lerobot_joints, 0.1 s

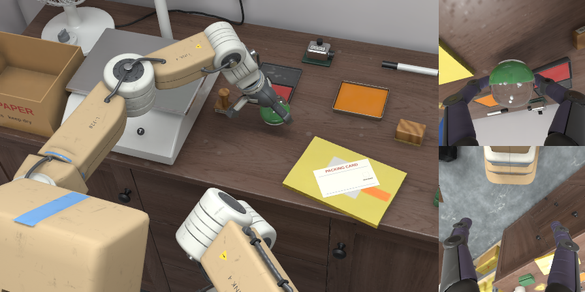R joints 129 -12 -88 89 -84 36 104, 284 20 218, 0 0 -100, 0 100 0, 126, tips 0 -74 146, 0 74 147. L joints 96 44 -102 46 -62 1 19, 581 518 60, 39 10 -92, -26 97 0, 61, tips 0 39 141, 0 -38 141. Torso joints 433. Camera 127 -417 1190, 20 61 -77, 90 -42 -10
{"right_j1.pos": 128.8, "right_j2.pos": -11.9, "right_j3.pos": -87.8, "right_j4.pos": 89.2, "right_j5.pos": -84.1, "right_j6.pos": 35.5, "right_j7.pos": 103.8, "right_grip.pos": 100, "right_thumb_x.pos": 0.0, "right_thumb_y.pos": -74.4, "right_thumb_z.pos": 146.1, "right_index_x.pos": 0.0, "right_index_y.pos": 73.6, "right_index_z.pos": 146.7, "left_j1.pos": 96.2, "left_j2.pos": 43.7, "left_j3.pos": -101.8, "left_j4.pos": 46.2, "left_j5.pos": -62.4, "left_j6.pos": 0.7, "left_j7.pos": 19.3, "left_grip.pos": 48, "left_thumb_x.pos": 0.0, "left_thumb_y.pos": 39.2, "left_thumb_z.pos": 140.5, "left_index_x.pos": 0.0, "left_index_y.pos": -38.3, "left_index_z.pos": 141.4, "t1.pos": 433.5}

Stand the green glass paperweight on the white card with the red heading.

{"right_j1.pos": 128.7, "right_j2.pos": -11.8, "right_j3.pos": -87.8, "right_j4.pos": 89.4, "right_j5.pos": -84.0, "right_j6.pos": 35.5, "right_j7.pos": 103.9, "right_grip.pos": 100, "right_thumb_x.pos": 0.0, "right_thumb_y.pos": -74.4, "right_thumb_z.pos": 146.1, "right_index_x.pos": 0.0, "right_index_y.pos": 73.6, "right_index_z.pos": 146.8, "left_j1.pos": 96.7, "left_j2.pos": 42.2, "left_j3.pos": -100.6, "left_j4.pos": 48.7, "left_j5.pos": -64.0, "left_j6.pos": -1.6, "left_j7.pos": 22.6, "left_grip.pos": 37, "left_thumb_x.pos": 0.0, "left_thumb_y.pos": 19.2, "left_thumb_z.pos": 135.4, "left_index_x.pos": 0.0, "left_index_y.pos": -9.2, "left_index_z.pos": 133.5, "t1.pos": 433.6}
